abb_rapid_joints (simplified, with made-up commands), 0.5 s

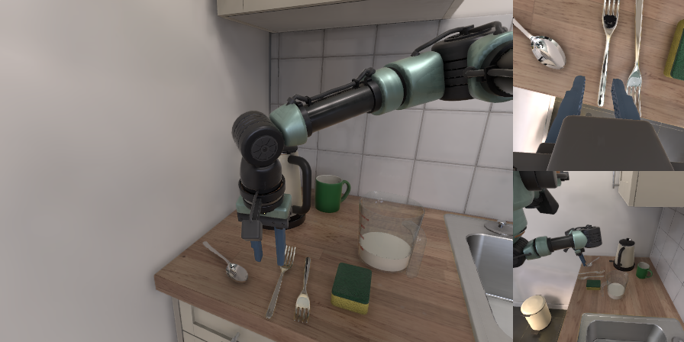R joints 1 97 -106 118 74 -82 124, 325 290 1005, 28 -2 -96, -6 -100 0, 30. Torso joints 681. Camera -101 208 1318, 92 23 -32, 24 -97 -1
MoveAbsJ [0.8,96.5,-105.8,118.4,74.0,-81.9,123.8], v10, fine, tool0;
g_MoveTo 30.2;
Set_torso [680.5];

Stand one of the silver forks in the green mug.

MoveAbsJ [0.8,92.9,-112.1,117.3,65.0,-80.4,126.4], v100, fine, tool0;
